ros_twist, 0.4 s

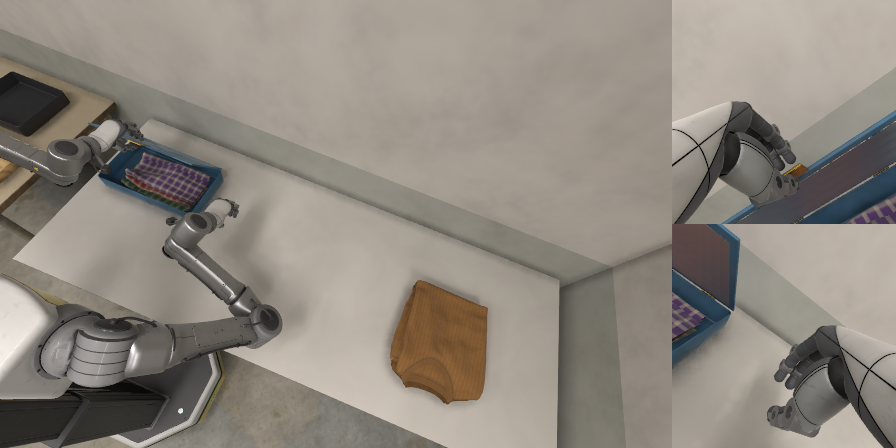R 557 -174 968, 17 0 -98, 98 -1 17, 30, tips 15 28 134, 25 74 135, 6 74 135, -11 74 131. L 647 183 1081, 51 0 -86, -86 0 -51, 14, tips 16 -35 135, 25 -65 136, 7 -65 135, -11 -66 132. Base. Camera 143 -602 1982, 48 6 -87, 35 -93 14

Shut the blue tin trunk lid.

right_twist: {linear: {x: 0.000, y: 0.000, z: 0.000}, angular: {x: 0.00, y: 0.00, z: 0.00}}
right_gripper: {position: 0.030}
right_thumb: {thumb_x: 0.000, thumb_y: 0.000, thumb_z: 0.000}
right_index: {index_x: 0.000, index_y: 0.000, index_z: 0.000}
right_middle: {middle_x: 0.000, middle_y: 0.000, middle_z: 0.000}
right_ring: {ring_x: 0.000, ring_y: 0.000, ring_z: 0.000}
left_twist: {linear: {x: -0.062, y: -0.001, z: -0.055}, angular: {x: -0.02, y: -0.11, z: 0.00}}
left_gripper: {position: 0.013}
left_thumb: {thumb_x: 0.000, thumb_y: 0.000, thumb_z: 0.000}
left_index: {index_x: 0.000, index_y: -0.002, index_z: 0.000}
left_middle: {middle_x: 0.000, middle_y: -0.002, middle_z: 0.000}
left_ring: {ring_x: 0.000, ring_y: 0.000, ring_z: 0.000}
cmd_vel: {linear: {x: 0.000, y: 0.000}, angular: {z: 0.000}}
